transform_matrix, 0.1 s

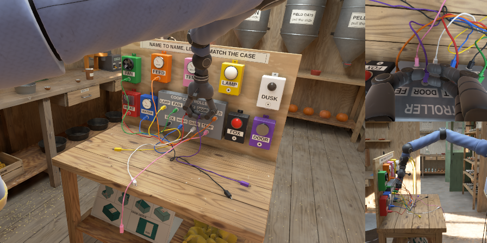R 903 -223 163, 21 4 -98, -16 99 1, 4, tips 0 -14 159, 15 10 159, -15 14 160. Base. Camera -6 -683 542, 80 48 -37, 54 -84 8
matrix: -0.965 -0.160 0.208 0.903 -0.154 0.987 0.043 -0.223 -0.212 0.009 -0.977 0.163; gripper: 0.004; thumb: 0.000 -0.014 0.159; index: 0.015 0.010 0.159; middle: -0.015 0.014 0.160
base: 0.000 0.000 0.000

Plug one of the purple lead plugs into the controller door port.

matrix: -0.966 -0.157 0.207 0.904 -0.151 0.988 0.042 -0.224 -0.211 0.009 -0.978 0.161; gripper: 0.000; thumb: 0.000 0.006 0.145; index: 0.015 -0.005 0.151; middle: -0.015 -0.004 0.150
